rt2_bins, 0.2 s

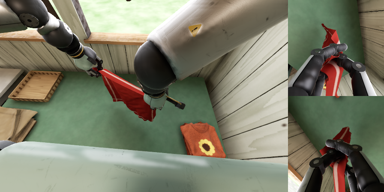R 366 -33 396, 30 -14 -94, -85 40 -33, 0, tips 0 9 139, 23 -11 140, 0 18 151, -23 -13 140. L 507 257 404, 30 -14 -94, 85 -41 34, 0, tips 0 -3 141, 23 13 139, 0 -15 150, -23 13 140. Base. Head 5 57. Camera 124 7 803, 54 4 -84, 8 -100 0

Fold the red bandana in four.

0 107 132 123 127 131 115 255 128 128 128 128 128 128 128 128 128 128 128 128 122 124 124 129 130 115 255 128 128 128 128 128 128 128 128 128 128 128 128 128 128 128 128 128
